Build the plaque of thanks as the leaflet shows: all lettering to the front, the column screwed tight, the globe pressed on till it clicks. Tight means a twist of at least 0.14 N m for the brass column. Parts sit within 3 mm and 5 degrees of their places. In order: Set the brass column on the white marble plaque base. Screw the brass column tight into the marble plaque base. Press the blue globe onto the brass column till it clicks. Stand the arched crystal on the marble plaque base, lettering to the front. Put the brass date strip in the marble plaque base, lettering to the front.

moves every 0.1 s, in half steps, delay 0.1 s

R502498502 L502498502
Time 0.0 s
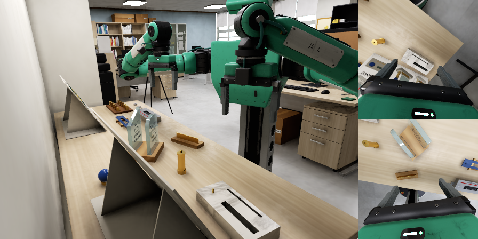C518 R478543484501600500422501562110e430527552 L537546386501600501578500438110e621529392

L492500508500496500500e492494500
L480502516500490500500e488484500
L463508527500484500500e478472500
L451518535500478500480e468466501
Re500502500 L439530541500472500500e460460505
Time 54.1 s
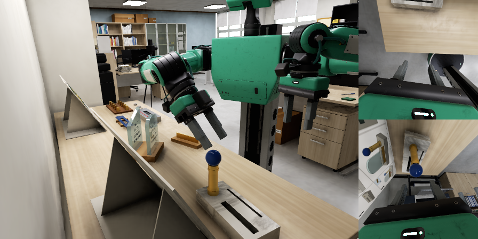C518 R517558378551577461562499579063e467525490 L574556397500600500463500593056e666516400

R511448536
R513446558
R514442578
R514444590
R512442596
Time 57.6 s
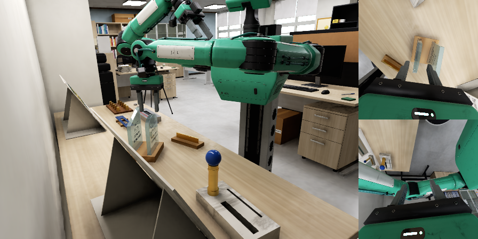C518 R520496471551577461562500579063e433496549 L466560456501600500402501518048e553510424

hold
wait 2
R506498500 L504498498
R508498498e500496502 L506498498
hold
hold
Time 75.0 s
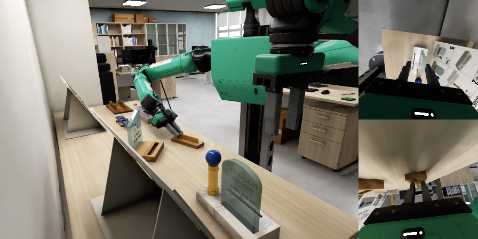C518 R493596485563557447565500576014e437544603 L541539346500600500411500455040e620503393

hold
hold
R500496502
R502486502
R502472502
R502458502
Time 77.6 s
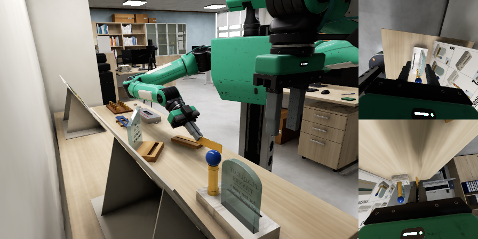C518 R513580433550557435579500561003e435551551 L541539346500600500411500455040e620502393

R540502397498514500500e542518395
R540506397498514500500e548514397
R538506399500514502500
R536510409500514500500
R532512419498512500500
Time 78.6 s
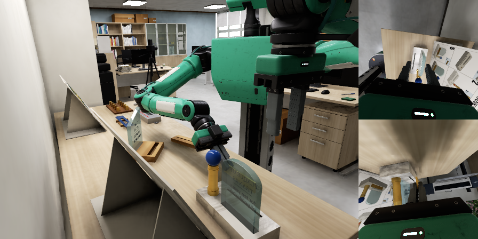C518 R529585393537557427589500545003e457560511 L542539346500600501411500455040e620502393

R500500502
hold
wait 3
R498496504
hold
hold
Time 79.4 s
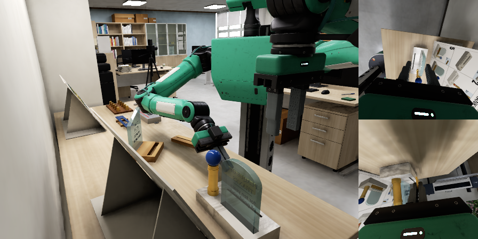C518 R528586393537557427589500546003e457560511 L542539346500600501411500455040e620502393

R500498504
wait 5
R500496482498500500500
R499496460496500498500
R501496446492500496500
R501498442492500496500
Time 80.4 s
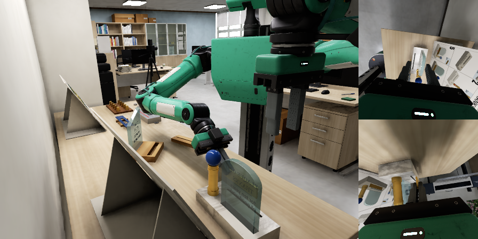C518 R528586387538556426589500546003e459560509 L542539346500600500411500455040e620502393

R499500454494500498500
R499502468494500498500e518492478
R498504484e510496488
R498504494
R500506502
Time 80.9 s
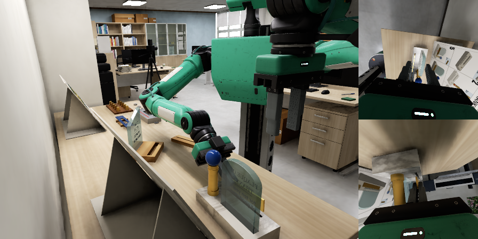C518 R528587377539552424589500546003e464559503 L542539346500600501411500455040e620502393

R500508504
R500508504
R500508504
R498504508
R494500512
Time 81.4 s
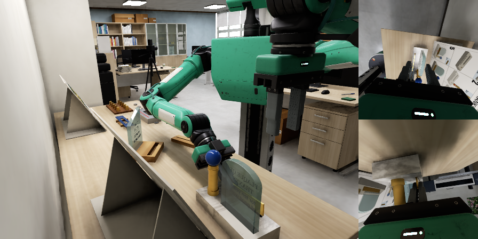C518 R528590378539552424589500546003e465560503 L542539346500600501411500455040e620502393

R494496514
R496496512
hold
hold
hold
R498498506504500502500
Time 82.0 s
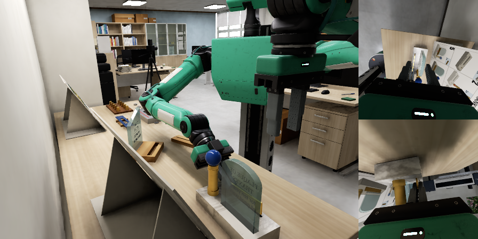C518 R528590379539551423589500546003e464561504 L542540346500600501411500455040e620502393

R500498504508500504500
R500500504510500506500
R500500504508500504500
R500504504506500502500
R500506502
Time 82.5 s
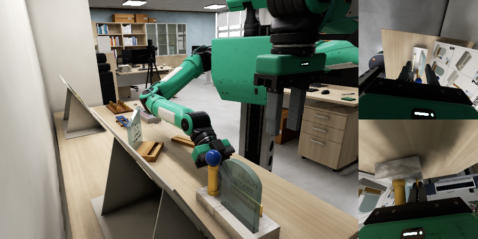C518 R528590378538556426589500546003e465558502 L542539346500600501411500455040e620502393

hold
hold
hold
R500498504500500502515
R500496504500500502509
R496490510500500500500
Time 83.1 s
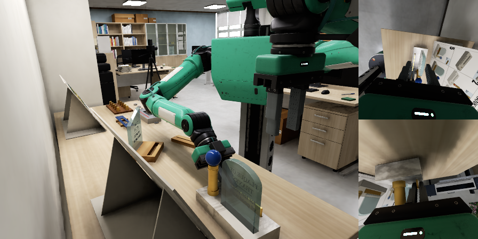C518 R528591378537558427589501546014e465558502 L542539346500600501411500455040e620502393

R492480518
R487468528
R485462534
R489464536
R495468534
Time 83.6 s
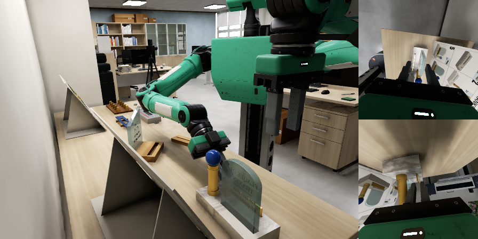C518 R525585384537557427589500546012e460556505 L542539346500600501411500455040e620502393

R501464540
R505456548
R509448556
R513444560500500500524
R511450552
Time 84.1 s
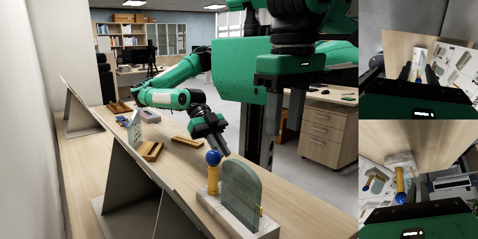C518 R526574395537557427589500546012e454554511 L542539346500600501411500455040e620502393

R509460542500500500540
R505472530500500500525
R504480522e490486506
hold
hold
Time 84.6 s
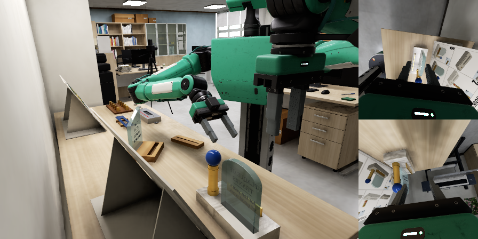C518 R528566404537557427589501546061e450550515 L542539346500600501411500455040e620503393

hold
hold
hold
hold
hold
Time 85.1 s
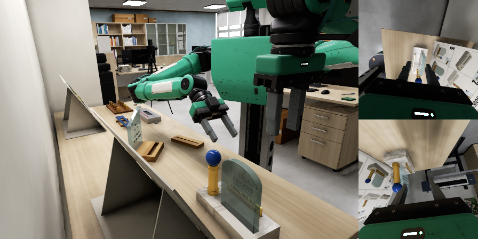C518 R528566404537557427589501546061e449550515 L542539346500600501411500455040e620502393

hold
hold
hold
hold
hold
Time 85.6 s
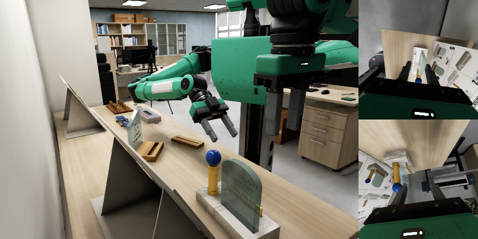C518 R528566404537557427589501546061e449550515 L542539346500600501411500455040e620502393

done
